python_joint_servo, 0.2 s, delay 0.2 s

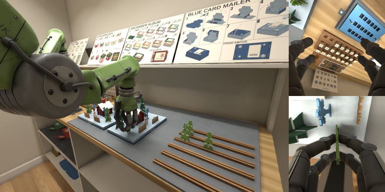R joints -20 -33 60 71 149 116 -108, 384 -52 67, 0 13 -99, 1 -99 -13, 0, tips 19 -6 145, 18 6 146, -18 5 145, -18 -4 145. L joints 39 -9 50 88 69 -158 -28, 412 465 235, 16 13 -98, -53 85 2, 85, tips 18 50 147, 18 -51 146, -18 -51 146, -18 51 146. Torso joints 803. Base. Camera 36 -446 348, 75 61 -27, 62 -78 -5
right.servo_j([-0.351, -0.578, 1.043, 1.231, 2.594, 2.024, -1.887])
right.gripper.move(0.000)
right.move_thumb(0.019, -0.006, 0.145)
right.move_index(0.018, 0.006, 0.146)
right.move_middle(-0.018, 0.005, 0.145)
right.move_ring(-0.018, -0.004, 0.145)
left.servo_j([0.681, -0.156, 0.870, 1.531, 1.203, -2.757, -0.496])
left.gripper.move(0.085)
left.move_thumb(0.018, 0.050, 0.147)
left.move_index(0.018, -0.051, 0.146)
left.move_middle(-0.018, -0.051, 0.146)
left.move_ring(-0.018, 0.051, 0.146)
torso.move(0.803)
base.move(0.000, 0.000, 0.000)

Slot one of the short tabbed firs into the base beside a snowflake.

right.servo_j([-0.361, -0.558, 1.029, 1.205, 2.586, 2.012, -1.900])
right.move_thumb(0.019, 0.025, 0.124)
right.move_index(0.018, -0.037, 0.111)
right.move_middle(-0.018, -0.035, 0.113)
right.move_ring(-0.018, 0.036, 0.112)
